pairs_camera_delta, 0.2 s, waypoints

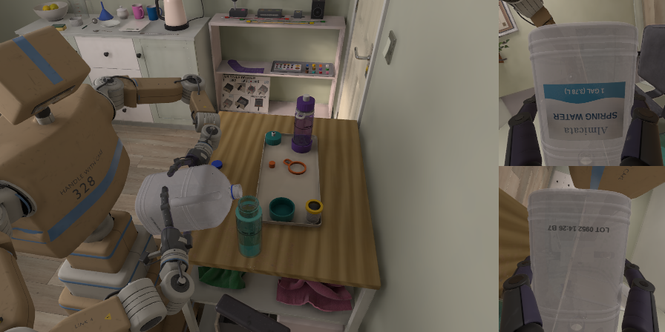R -189 113 841, -15 -61 78, -27 -73 -63, 126, tips 0 -77 144, 0 66 148. L -186 67 895, -25 68 -69, 27 74 62, 126, tips 0 77 145, 0 -68 147. Base. Camera 847, -3 -75 -66

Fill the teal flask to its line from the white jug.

R: position x=-1 y=+3 z=+2 rotation rx=-0.7 ry=+2.3 rz=-2.6 grip=-13 thumb thumb_x=+0 thumb_y=+37 thumb_z=+7 index index_x=+0 index_y=-46 index_z=+1 | L: position x=+1 y=+3 z=+2 rotation rx=+0.4 ry=+2.3 rz=-2.7 grip=-12 thumb thumb_x=+0 thumb_y=-34 thumb_z=+7 index index_x=+0 index_y=+47 index_z=+2 | base forward=+0 left=+0 turn_left=+0.0
